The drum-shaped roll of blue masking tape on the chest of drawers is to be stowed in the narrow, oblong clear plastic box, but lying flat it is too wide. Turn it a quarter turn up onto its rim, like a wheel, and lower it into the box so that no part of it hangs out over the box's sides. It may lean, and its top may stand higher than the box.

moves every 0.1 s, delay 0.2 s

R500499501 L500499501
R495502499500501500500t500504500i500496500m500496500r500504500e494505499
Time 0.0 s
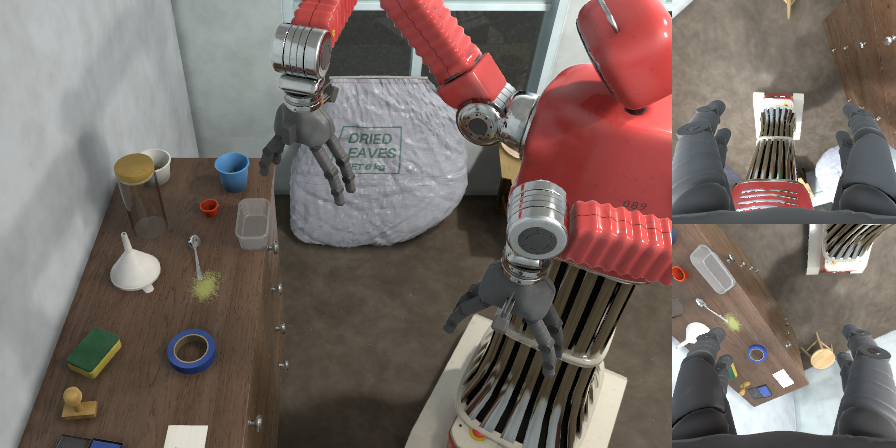C544 R486675462500600500587500450126t518426647i518574647m482574647r482426647e515612538 L558691391500600500413500550126t518574647i518426647m482426647r482574647e638643379

R486507495499503499500t500507500i500493500m500493500r500507500e484513496
R475515490498504498500t500510500i500490500m500490500r500510500e479517490
R466522487498505498500t500510500i500490500m500490500r500510500e478516484
R462525485498506498500t500508500i500490500m500490500r500510500 L501498500
R459527483497507498500t500506500i500490500m500490500r500510500
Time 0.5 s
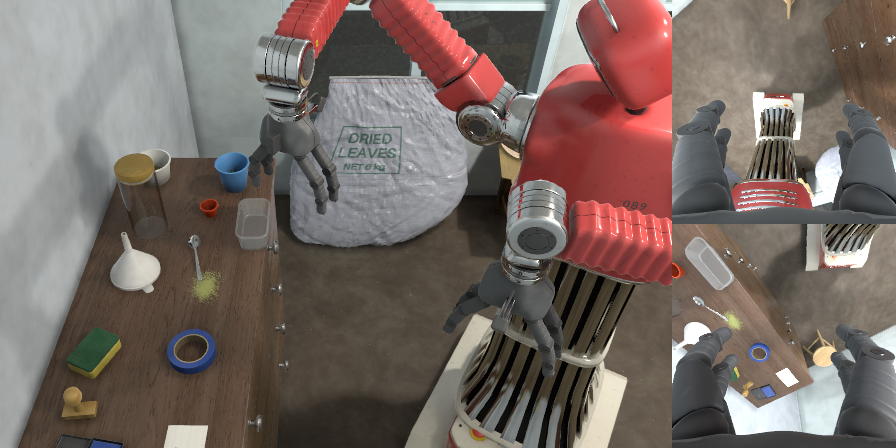C544 R478679459502600498585497447113t518435647i518564647m482564647r482436647e510616536 L558691392500600500413500550126t518574647i518426647m482426647r482574647e638643379

R459529484497508498500t500505500i500489500m500489500r500511500
R458531483496509498500t500506500i500489500m500489500r500511500
R459531483496509498500t500507500i500489500m500489500r500511500
R460532485496509498500t500508500i500489500m500489500r500511500
R461534485496509498500t500508500i500489500m500489500r500511500
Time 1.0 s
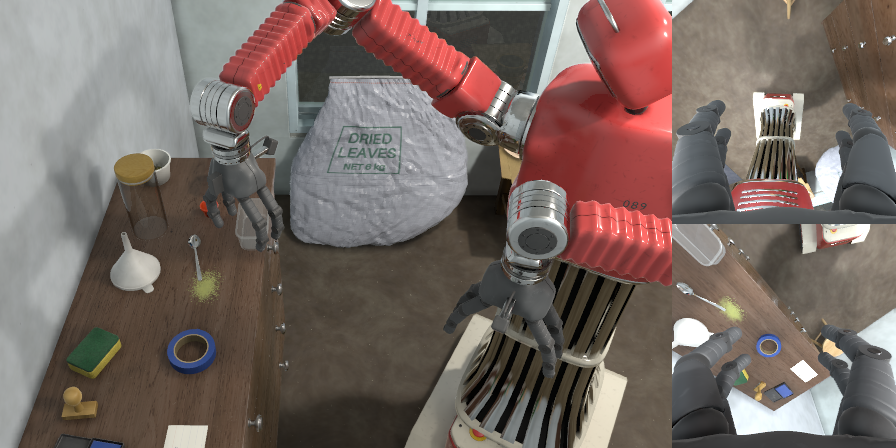C544 R458694450506600493576491436086t518446647i518548647m482548647r482452647e500624523 L558691391500600500413500550126t518574647i518426647m482426647r482574647e638643379

R462535486496509498500t500508500i500489500m500489500r500511500
R464537486496510497500t500508500i500489500m500489500r500511500
R467538487496511497500t500508500i500489500m500489500r500511500
R470542488495512497500t500509500i500494500m500494500r500506500
R473544489495513497500t500510500i500495500m500495500r500505500
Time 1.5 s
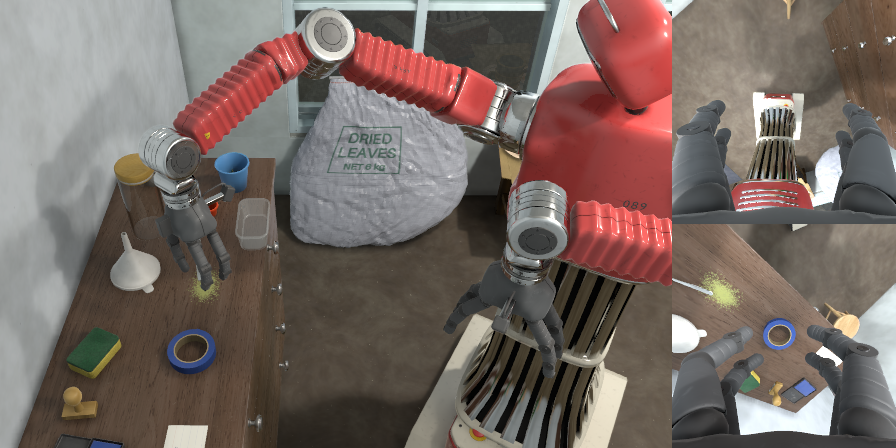C544 R438713442510599486564483425057t518459647i518532647m482532647r482468647e491638507 L558691391500600500413500550126t518574647i518426647m482426647r482574647e638643379

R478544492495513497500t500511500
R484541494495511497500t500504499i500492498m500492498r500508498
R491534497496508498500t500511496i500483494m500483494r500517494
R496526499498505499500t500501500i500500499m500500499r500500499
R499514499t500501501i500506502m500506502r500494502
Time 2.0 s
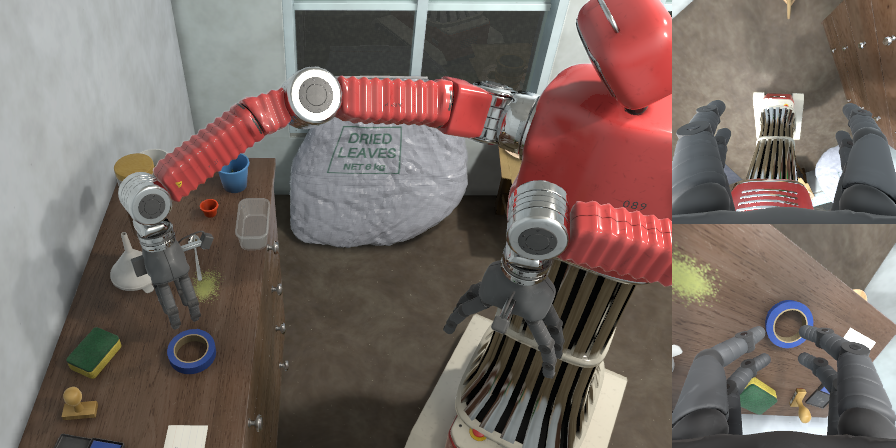C544 R426736437513596477545473415035t518472646i518523646m482523646r482477646e486657495 L558691391500600500413500550126t518574647i518426647m482426647r482574647e638643379

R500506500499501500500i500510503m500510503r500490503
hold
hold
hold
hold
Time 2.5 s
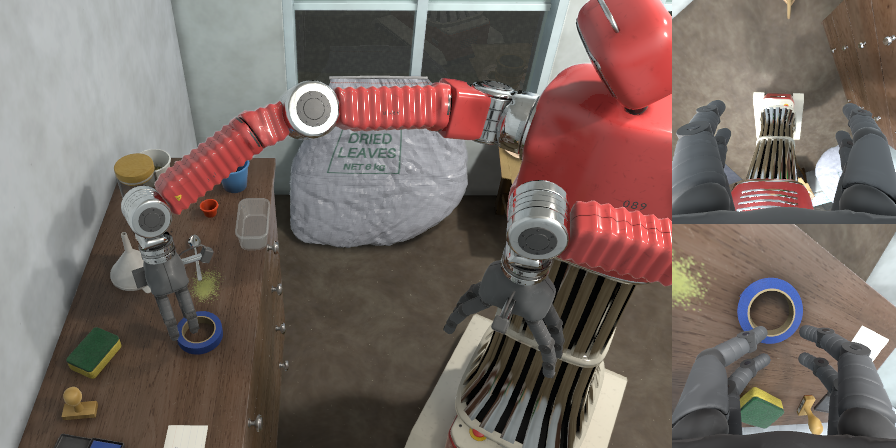C544 R426742436512596475542472414035t518474647i518526647m482526647r482474647e485663494 L558691391500600500413500550126t518574647i518426647m482426647r482574647e638643379

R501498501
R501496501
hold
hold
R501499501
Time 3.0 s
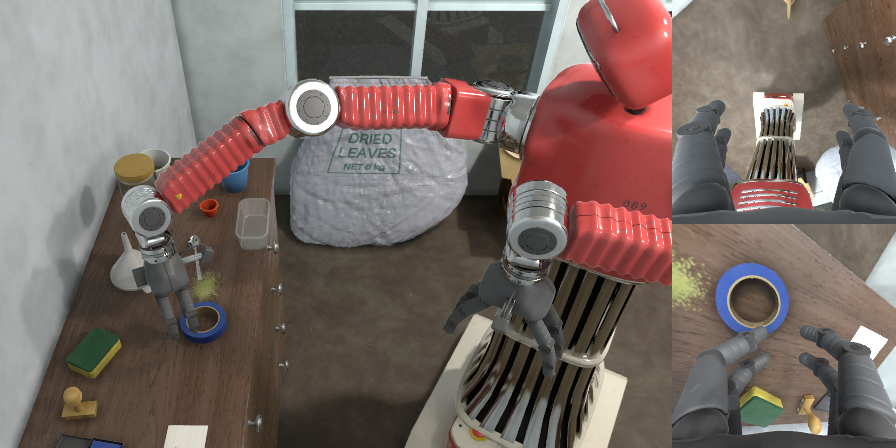C544 R426741436512596475542472414036t518474647i518526647m482526647r482474647e485662494 L558691391500600500413500550126t518574647i518426647m482426647r482574647e638643379

hold
R501498503
R502498509
R504498517
R506498526
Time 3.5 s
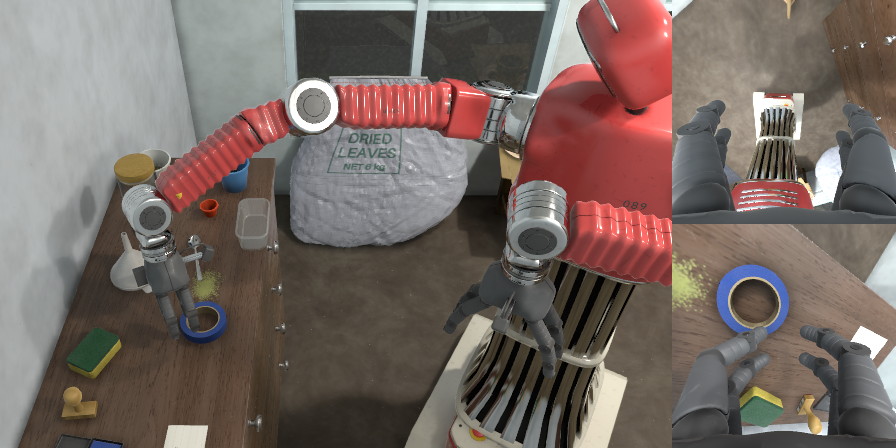C544 R426741437512596475542472414036t518474647i518526647m482526647r482474647e485662494 L558691391500600500413500550126t518574647i518426647m482426647r482574647e638643379

R507499531501500500500
R508505533
R508511530502499501500
R505518519
R502521508
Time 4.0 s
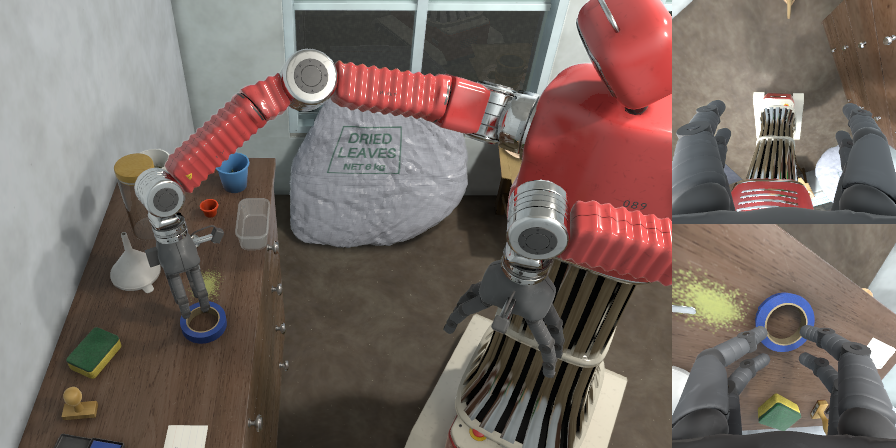C544 R429743451512596476543473414036t518474647i518526647m482526647r482474647e485656508 L558691391500600500413500550126t518574647i518426647m482426647r482574647e638643379

R501520502
R500513500
hold
hold
hold
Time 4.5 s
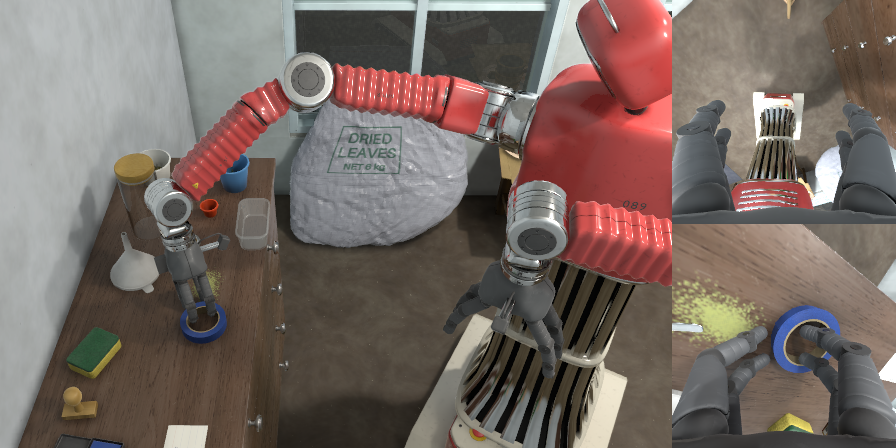C544 R430752454512597477543474414035t518475647i518526647m482526647r482474647e484659510 L558691391500600500413500550126t518574647i518426647m482426647r482574647e638643379

hold
R500500501
Rt500504500i500496500m500496500r500504500
R500501501t500505500i500495500m500495500r500505500
R501502500i500495500m500495500r500505500 L500499501
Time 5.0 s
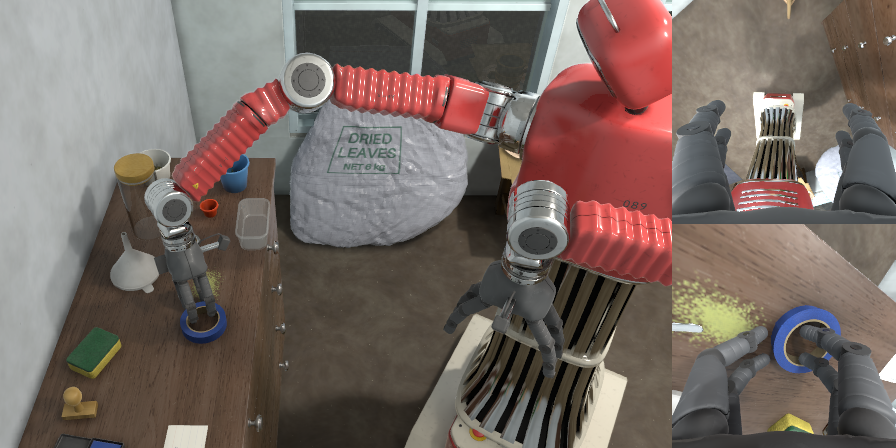C544 R430752454512597477543474414035t518475646i518526647m482526647r482474647e484659510 L558691391500600500413500550126t518574647i518426647m482426647r482574647e638643379

R501501500t500504500i500495500m500495500r500505500
Rt500504500i500495500m500495500r500505500
Rt500504500i500495500m500495500r500505500
Rt500504500i500495500m500495500r500504500
Rt500504501i500495500m500495500r500505500
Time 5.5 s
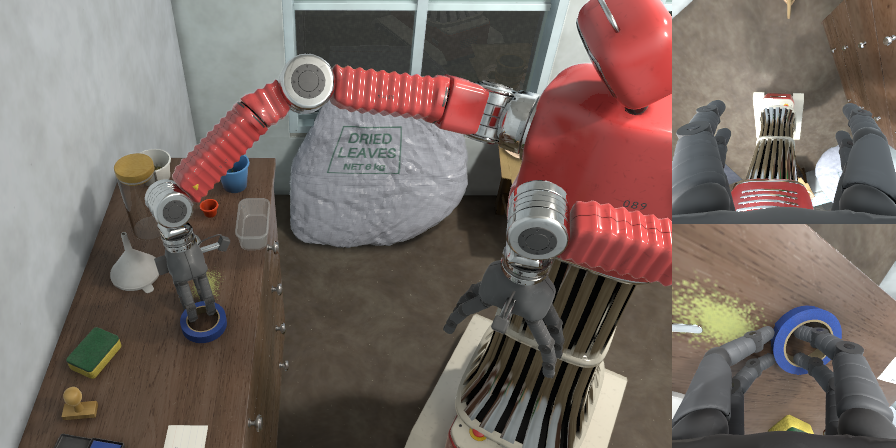C544 R430752454512597477544474414020t518483646i518518647m482518647r482482646e484660510 L558691391500600500413500550126t518574647i518426647m482426647r482574647e638643379

Rt500502499i500495498m500495498r500504498
Rt500508497i500486494m500486494r500514495
Rt500514493i500477489m500477489r500522490
Rt500515493i500477489m500476489r500524489
Rm500477489r500523489
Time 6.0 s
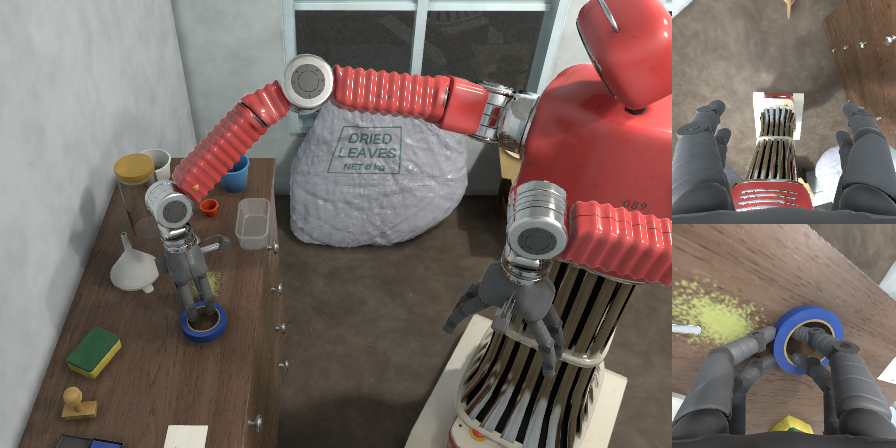C544 R430753454512597477544474414013t519485646i518515646m482515646r482485646e484660510 L558691391500600500413500550126t518574647i518426647m482426647r482574647e638643379

hold
hold
R500496500501498503500
R501492499503496506500
R501488498506494510500
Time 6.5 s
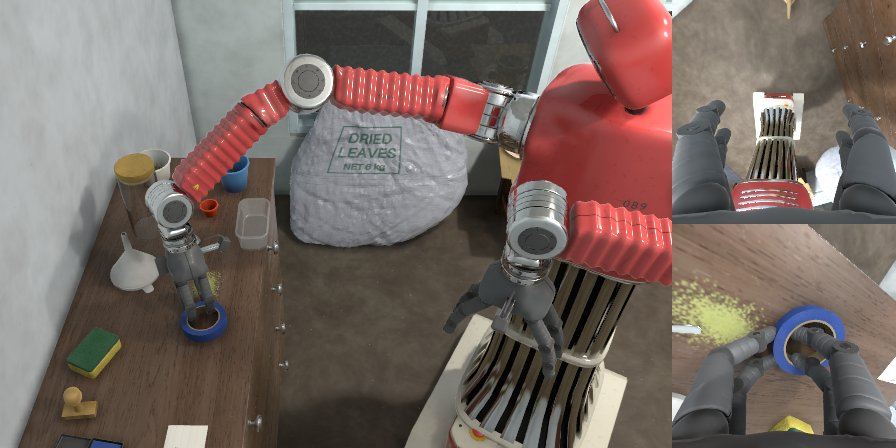C544 R430753454511597477544474414012t519486645i518514645m482514646r482485646e484660510 L558691391500600500413500550126t518574647i518426647m482426647r482574647e638643379

R501485498508493513500
R502484497509492515500
R502484497509491515500
R502484497509491515500e511473488
R502485498509491515500
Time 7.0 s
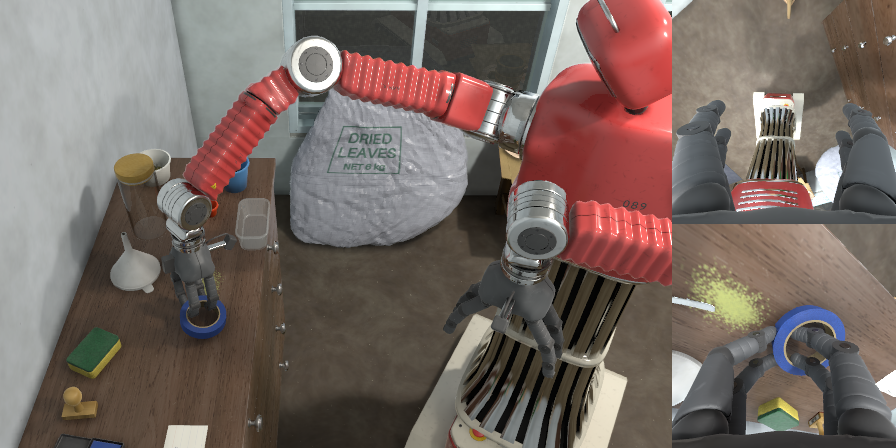C544 R430747453493599489557495418012t519486646i518514645m482514646r482485646e486649508 L558691391500600500413500550126t518574647i518426647m482426647r482574647e638643379

R503487498509491515500
R503487497510491516500e514477482
R504488497510491516500e511483486
R504490497509491515500i500480491m500478490e509487489
R504491497509491515500e509489488
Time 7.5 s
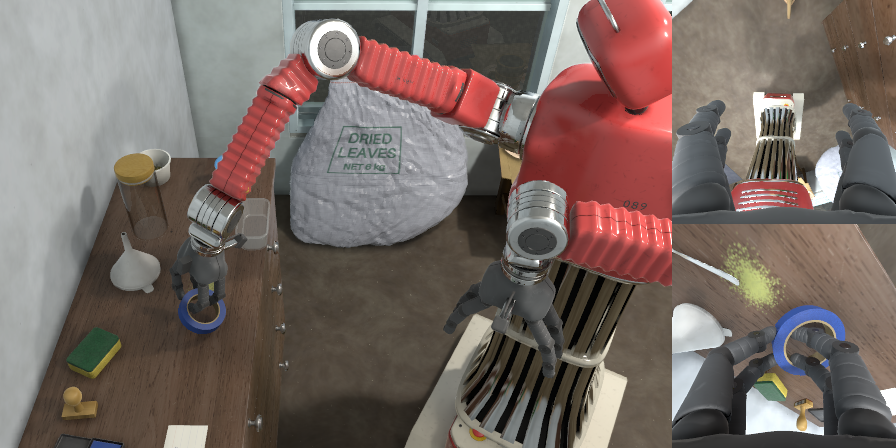C544 R430741452467595502567524430012t519486646i518514645m482514646r482485646e493636500 L558691391500600500413500550126t518574647i518426647m482426647r482574647e638643379

R504491497509491516500e508492488
R504492497510491516500e505496491
R504493497509491515500e501500494
R505495497509491515500e498504497
R505496498509491515500e496507499
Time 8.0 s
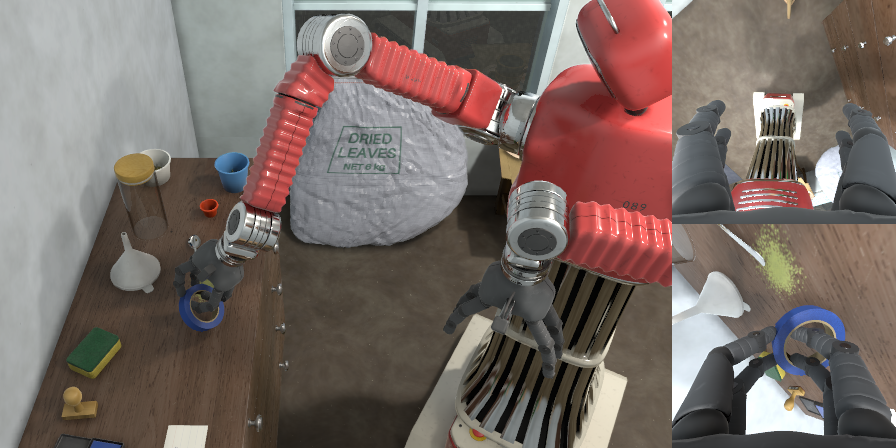C544 R431737450442581509566553447012t519486646i518514645m482514646r482485646e497631495 L558691391500600500413500550126t518574647i518426647m482426647r482574647e638644379

R505497498510491516500e493512500
R504497498509491516500e491515501
R505499498509490516500e490518501
R505500498509490516500e490520501
R505501498509491516500e489524500
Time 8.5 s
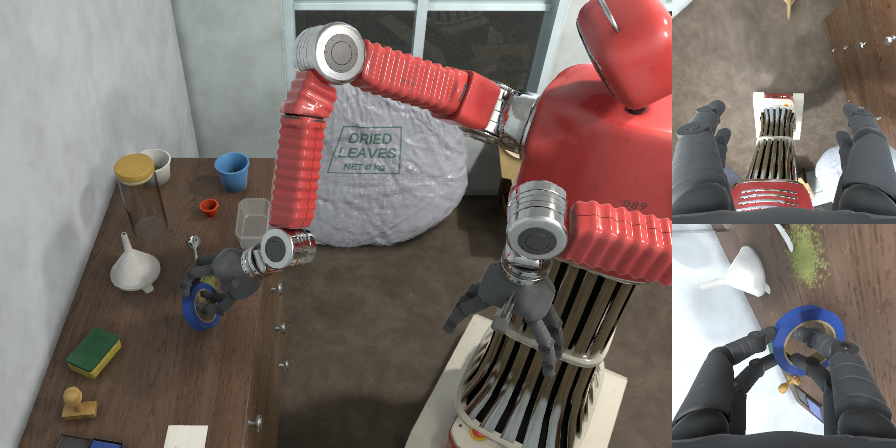C544 R433735449421561510555577467012t519486646i518514645m482514646r482485646e495635494 L558691391500600500413500550126t518574647i518426647m482426647r482574647e638643379

R505501498509491515500e489526500
R505502499509491515500e490526499
R505504499509491515500e491528497
R505504499508492514500e495521492
R504505500507493512500
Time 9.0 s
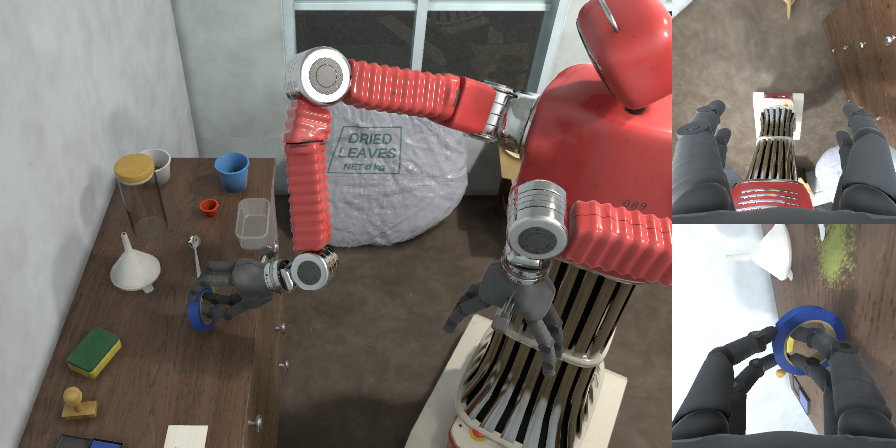C544 R435736447407536504536593488012t519486646i518514645m482514646r482485646e489647494 L558691391500600500413500550126t518574647i518426647m482426647r482574647e638643379

R503504500505495509500
R502505501503497506500
R501503501502498503500
hold
R501499501
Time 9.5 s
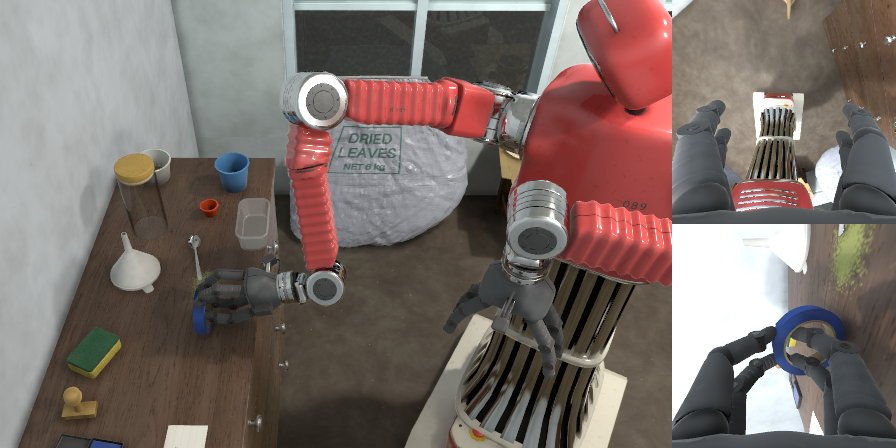C544 R436738447402520498520598500012t519486646i518514645m482514646r482485646e488654489 L558691391500600500413500550126t518574647i518426647m482426647r482574647e638643379

hold
Rt500511495i500485494m500484493r500518492
Rt500504498i500495498m500494498r500506497
R500500501t500499500i500501500m500501500r500499500
hold
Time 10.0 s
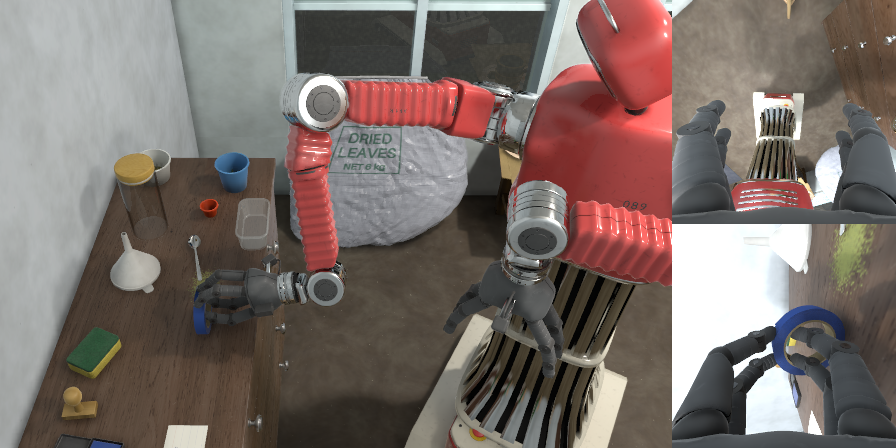C544 R436738447402520497520598501012t519486646i518514646m482514646r482485646e488655489 L558691391500600500413500550126t518574647i518426647m482426647r482574647e638643379

Ri500501500m500501500
Rt500500499i500501500m500501500r500501500
R500499501500500499500t500498500i500503500m500503500r500498500
R500498501500500496500t500493500i500508500m500508500r500493500
R500496501500500492500t500488500i500512500m500511500r500489499
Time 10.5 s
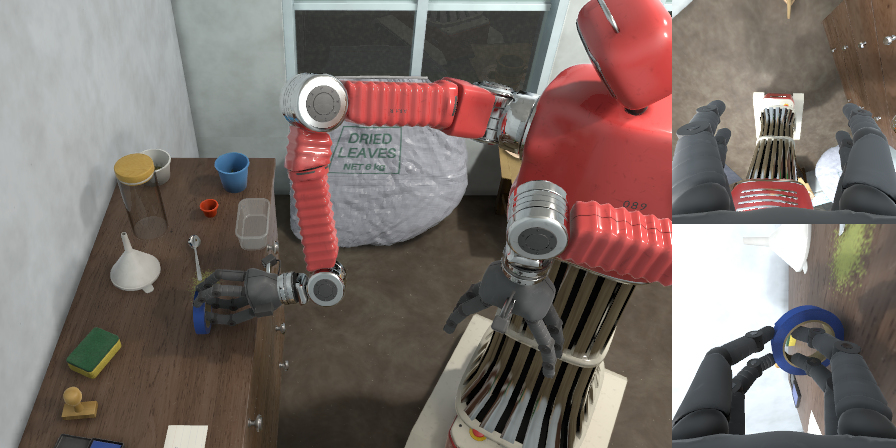C544 R436739447402520497520598501017t519483646i518516646m482516646r482482646e488655489 L558691391500600500413500550126t518574647i518426647m482426647r482574647e638643379

R499495501500500488500i500509501r500490500
R499495501500500485500t500496501r500495501
R499496501500501482500m500502501r500499501
R499495500500500481500i500501500r500501500
R499495500501500481500
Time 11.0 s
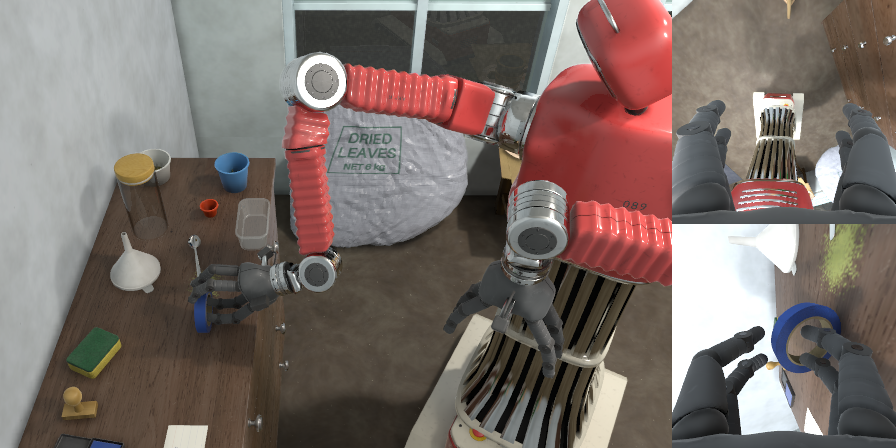C544 R436738447408538497538592501039t519472646i518527647m482527646r482471647e488650496 L558691391500600500413500550126t518574647i518426647m482426647r482574647e638643379

R499495501501500480500e503486521
R499496500500500480500e503488517
R498496500500500480500
R498496501500500480500
R498496501501500480500
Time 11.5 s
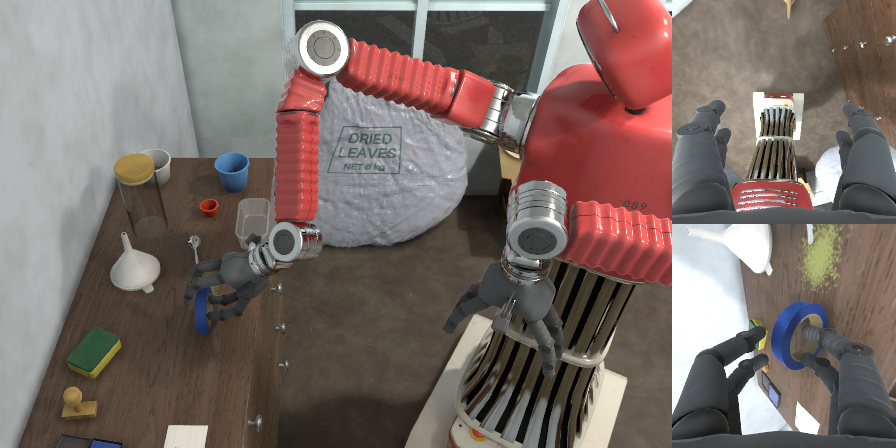C544 R436738447426567498567574502039t519473647i518528646m482528647r482473647e489643507 L558691391500600500413500550126t518574647i518426647m482426647r482574647e638643379

R498496501501500481500
R498497501500500481500
R498497500500500480500
R497497500500500480500
R497497500501500480500
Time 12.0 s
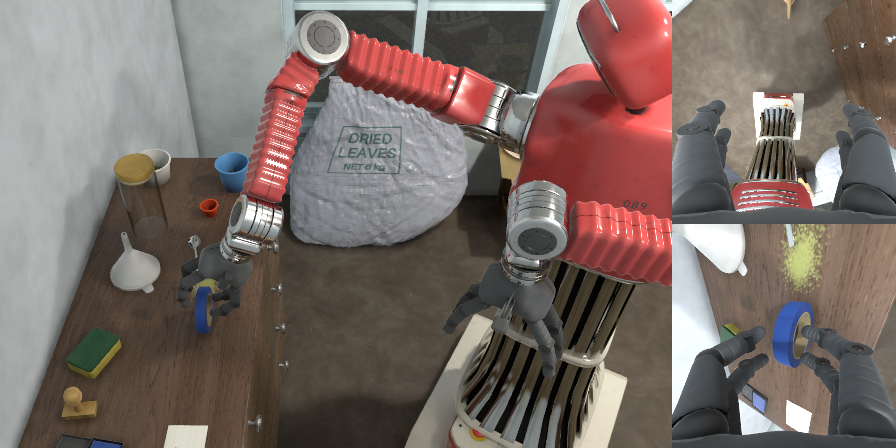C544 R435737447453588499588547502039t519473647i518528646m482528647r482473647e489642513 L558691391500600500413500550126t518574647i518426647m482426647r482574647e638643379

R498498501501500480500
R498498501500500481500
R498498501500500482500
R499498500500500485500
R500498500500500489500
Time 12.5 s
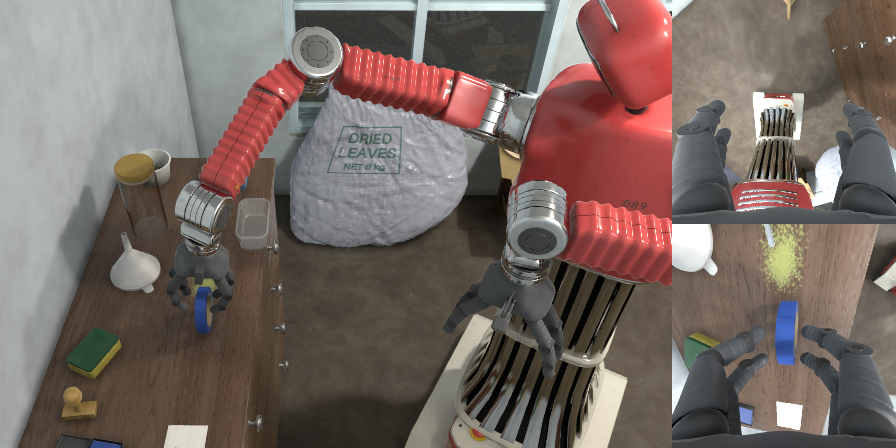C544 R434737447486599500599514502039t519473647i518528646m482528647r482473647e487649511 L558691391500600500413500550126t518574647i518426647m482426647r482574647e638643379

R500498501500500494500
hold
hold
R501499500
hold
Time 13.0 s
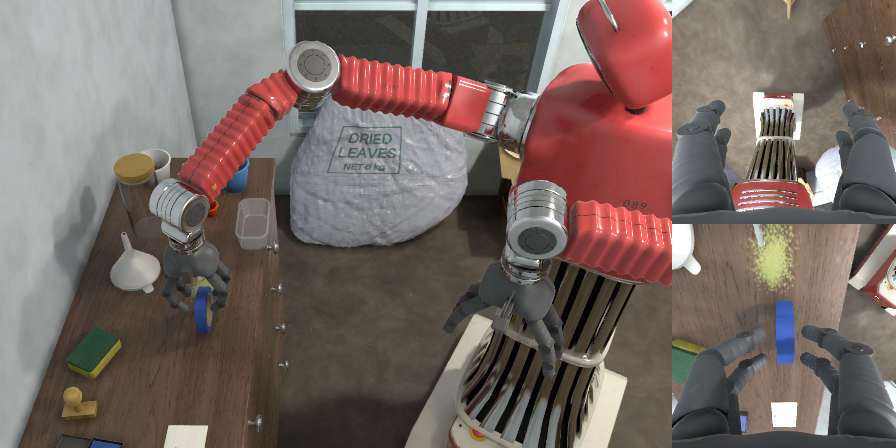C544 R434736447500600500600500502039t519473647i518528646m482528647r482473647e486653506 L558691391500600500413500550126t518574647i518426647m482426647r482574647e638643379

hold
R501499503t500504500i500497500m500496500r500503500
R502499504t500506500i500495500m500494500r500505500
R502499504t500506500
Rt500506500i500495500m500494500r500505500
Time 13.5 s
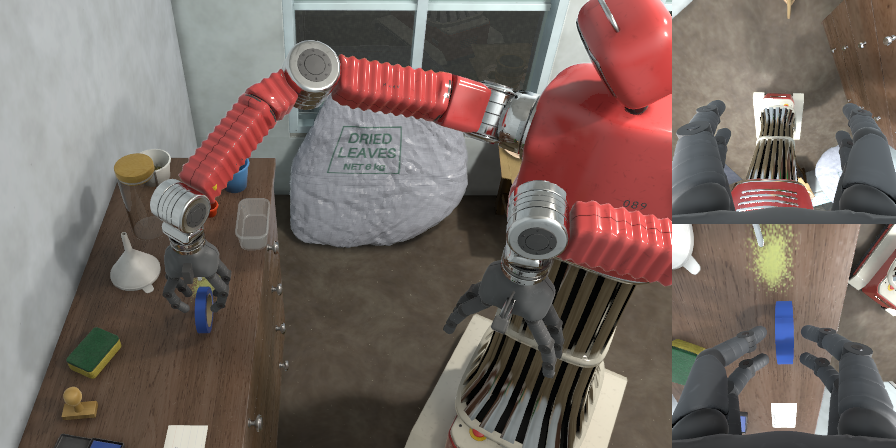C544 R435737447500600500600500502036t519475647i518526646m482526647r482474647e486653507 L558691391500600500413500550126t518574647i518426647m482426647r482574647e638643379

Rt500506500i500495500m500494500r500505500
Rt500506500i500495500m500494500r500505500
Rt500506500i500495500m500494500r500505500
Rt500506500i500495500m500494500r500505500
Rt500501500i500499500m500494500r500505500
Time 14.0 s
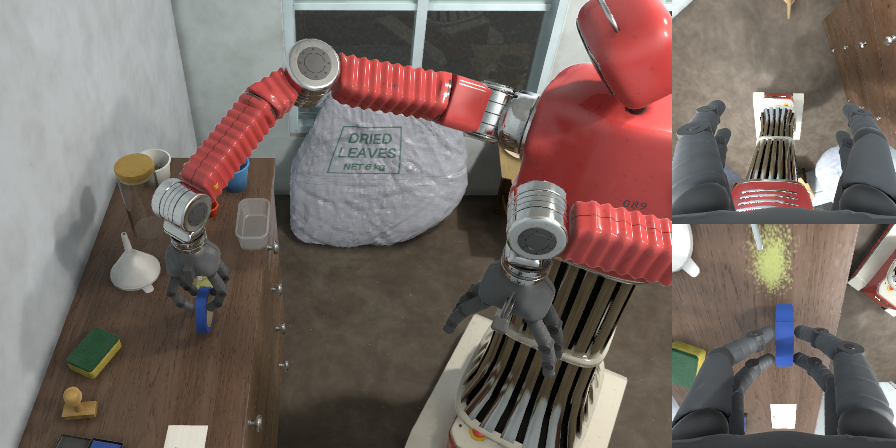C544 R435737448500600500600500502019t519484647i518519647m482517647r482481647e486653508 L558691391500600500413500550126t518574647i518426647m482426647r482574647e638643379

Rt500504498i500495498m500494497r500505498
R500499501500500499500t500508496i500488496m500488495r500511496
Rt500513494i500483493m500483492r500516493
Ri500483493m500483492r500516493
hold
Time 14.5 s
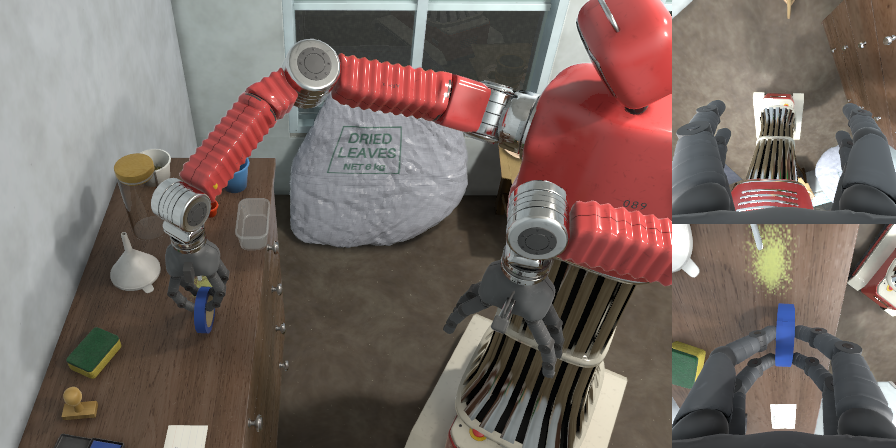C544 R435737448500600500600500502015t519486647i518518647m482515647r482483647e486653507 L558691391500600500413500550126t518574647i518426647m482426647r482574647e638643379

R501496501
R501488503
R502478506
R505469517
R508467529
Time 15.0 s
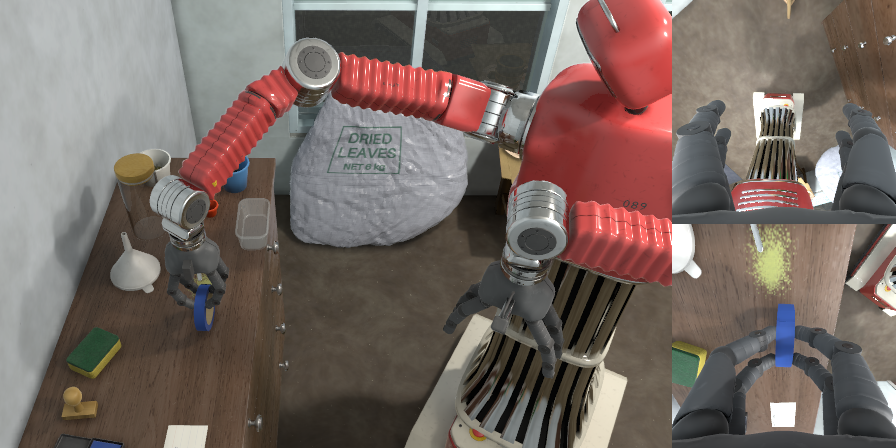C544 R435734448501600500600499502014t519487646i518517646m482514646r482484646e486652508 L558691391500600500413500550126t518574647i518426647m482426647r482574647e638643379

R511470541e505495550
R513476548e506505558
R514483551e505522561
R514488550501499500500e505543560
R514493549e505563552
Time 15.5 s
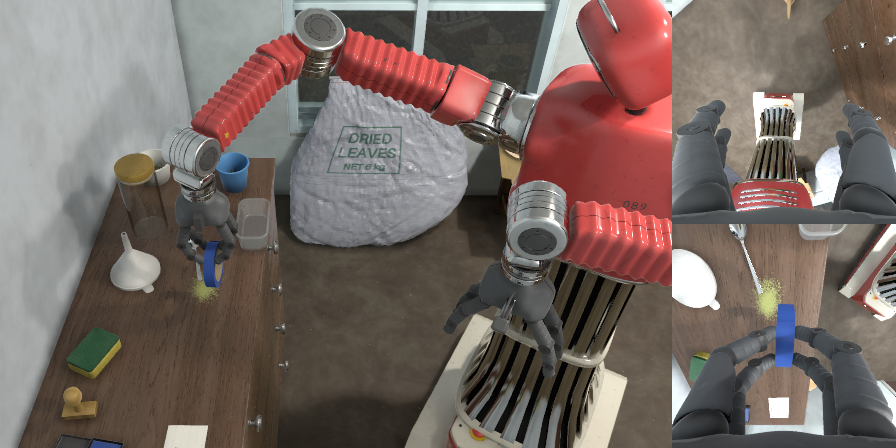C544 R439721466500600499600500502014t519487646i518517646m482514646r482484646e488649528 L558691391500600500413500550126t518574647i518426647m482426647r482574647e638644379

R513495547
R512497542e508571525
R511498535
R508500531
R507499527501499499500e509524510
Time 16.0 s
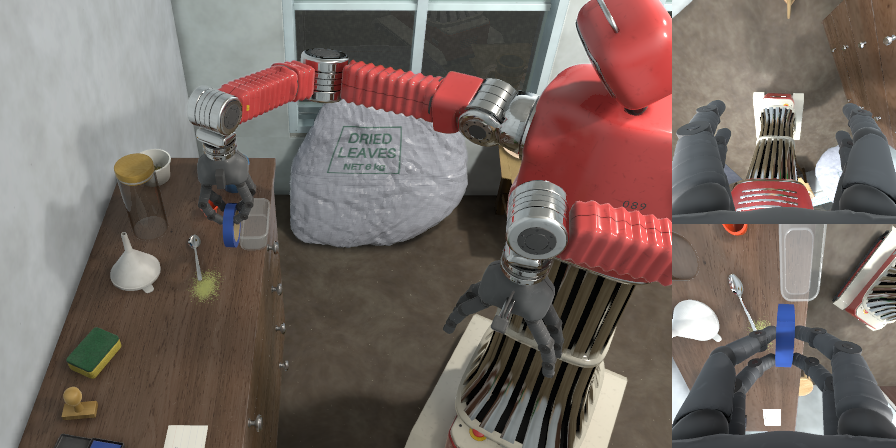C544 R446718488500600499600500503014t519487646i518517646m482514646r482484646e491680552 L558691391500600500413500550126t518574647i518426647m482426647r482574647e638644379

R507500528e512512517
R508500529e513502521
R509502530e515502523
R508502529e515503521
R507504525e514505518
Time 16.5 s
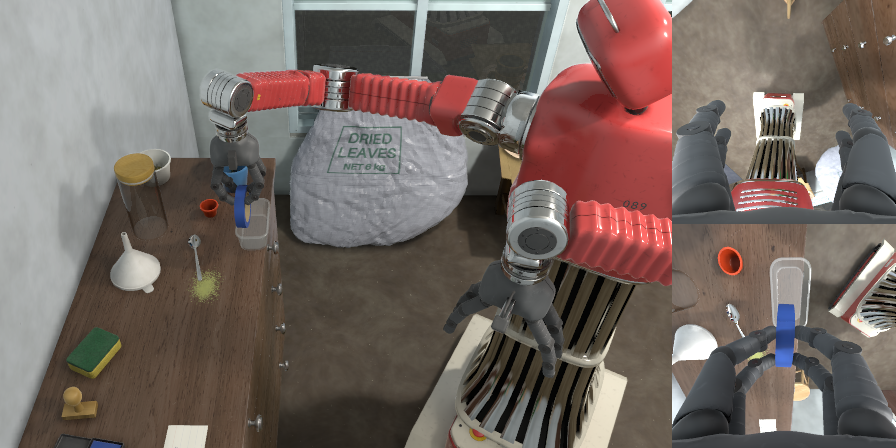C544 R450718502500600500600500504014t519487646i518517646m482514646r482484646e497692559 L558691391500600500413500550126t518574647i518426647m482426647r482574647e638643379

R505504519e511505513
R503502510
hold
hold
hold
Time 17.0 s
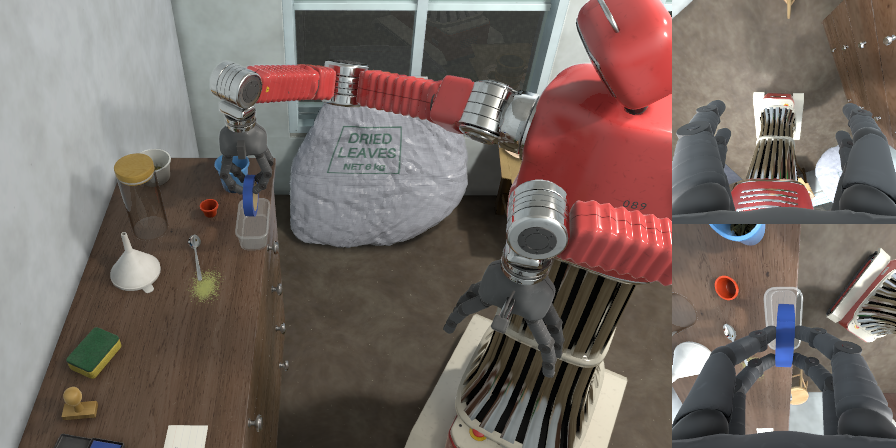C544 R452720512501600500600499504014t519487646i518517646m482514646r482484646e503694567 L558691392500600500413500550126t518574647i518426647m482426647r482574647e638643379

hold
R500499500
R500500500
hold
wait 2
R501505500500499501500e502498503
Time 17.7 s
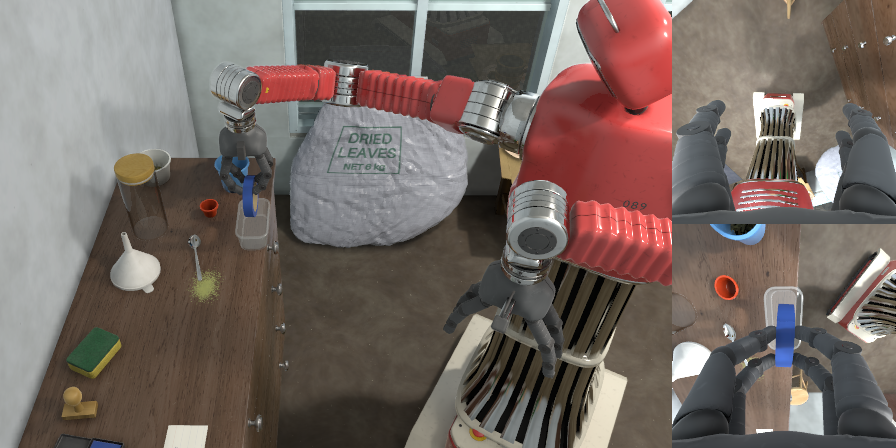C544 R452721511501600500600499504014t519487646i518517646m482514646r482484646e502694567 L558691391500600500413500550126t518574647i518426647m482426647r482574647e638643379

R501513500e505497507
R501521500e506501507
R501524500e506504506
R501524500
R500521501
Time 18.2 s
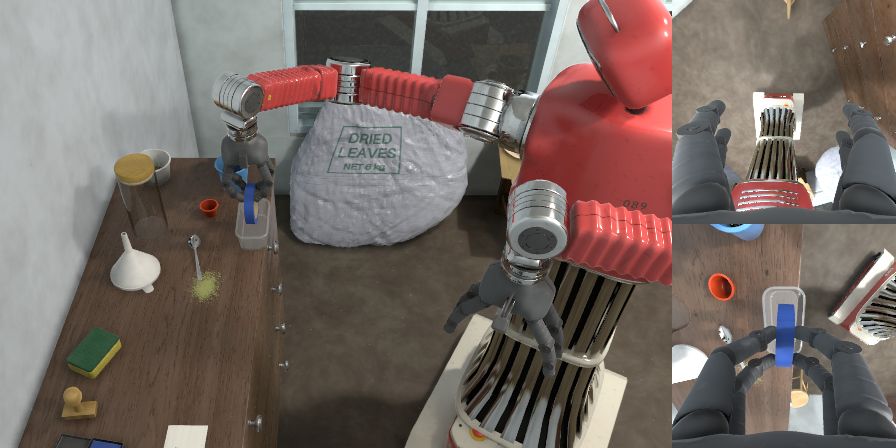C544 R452727511500600500600500505014t519487646i518517646m482514646r482484646e504694569 L558691392500600500413500550126t518574647i518426647m482426647r482574647e638643379

R500515501
R500509501
R501503500
R501500500
hold
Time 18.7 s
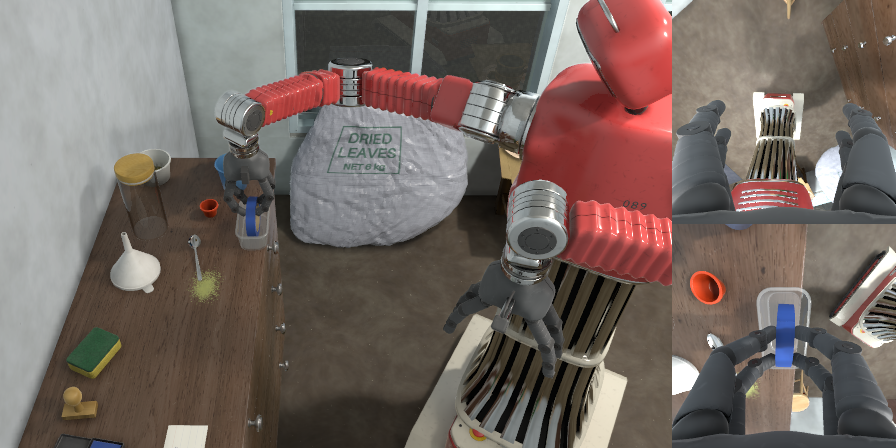C544 R452736511500600500600500505014t519487646i518517646m482514646r482484646e506696570 L558691391500600500413500550126t518574647i518426647m482426647r482574647e638643379

hold
Rt500506498i500491497m500492497r500508497
Rt499500500i500499500m500499500r500501500
Rt500499500i500501500m500501500r500499500
hold
Rt500500499i500501500r500499500
Rt500499500m500501500
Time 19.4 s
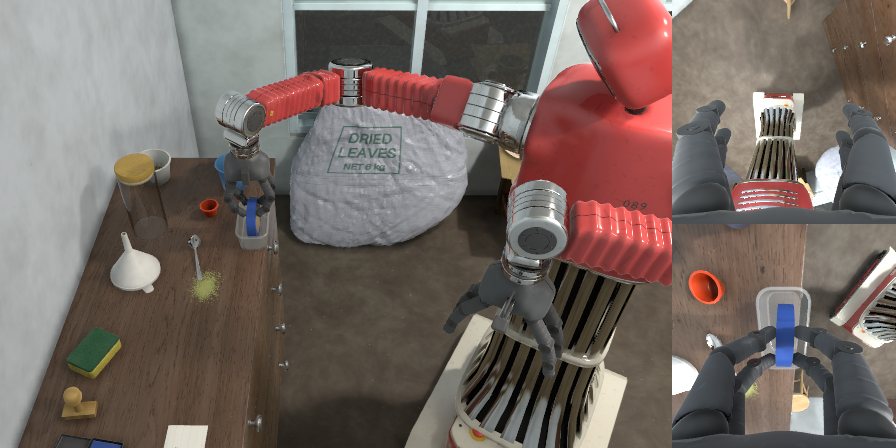C544 R452736511500600500600500505018t519485647i518519647m482516647r482482647e506696570 L558691391500600500413500550126t518574647i518426647m482426647r482574647e638643379

Rt500496500i500504500m500504500r500496500
Rt500496500
Rt500496500
Ri500501500m500502500r500499500
Ri500499500r500501500
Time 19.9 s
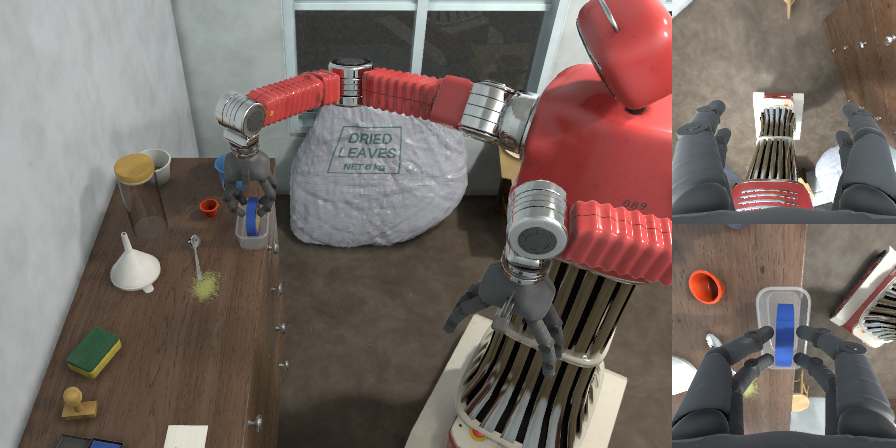C544 R452736511500600500600500505025t519481647i518522647m482520647r482479647e506696570 L558691391500600500413500550126t518574647i518426647m482426647r482574647e638643379

Ri500498500r500501500
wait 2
R500493501t500496500i500503500m500503500r500497500
R500486501t500493500i500506500m500507500r500493500
R500477500t500490500i500510500m500510500r500490500
R501470500t500492500i500509500m500509500r500491500
R501466500t500495500e494490496
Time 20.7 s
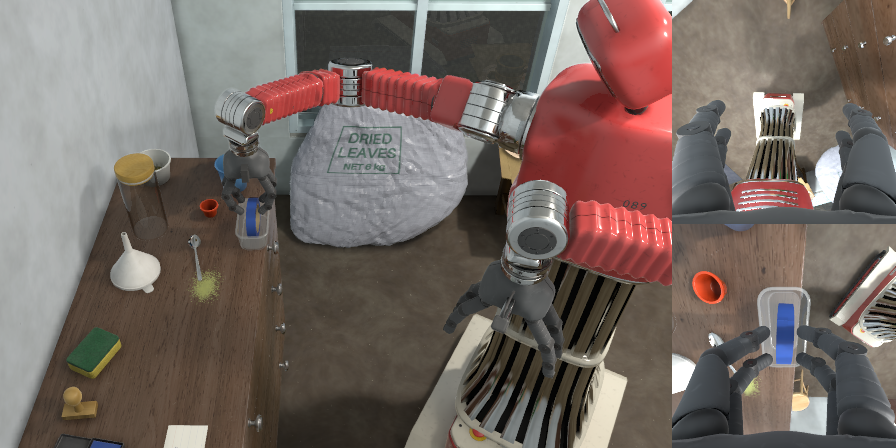C544 R452734511500600500600500505032t519476647i518524647m482524647r482477647e505696570 L558691391500600500413500550126t518574647i518426647m482426647r482574647e638643379

R501466501e494486497
R500472501e495486498
R500479500
R500489500
hold
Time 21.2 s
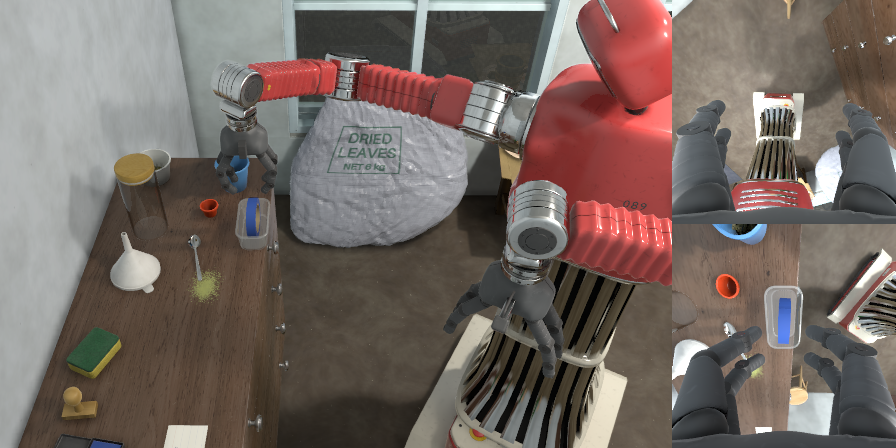C544 R452719511500600500600500505048t519468647i518532647m482532647r482468647e503690568 L558691391500600500413500550126t518574647i518426647m482426647r482574647e638644379

hold
hold
hold
hold
hold
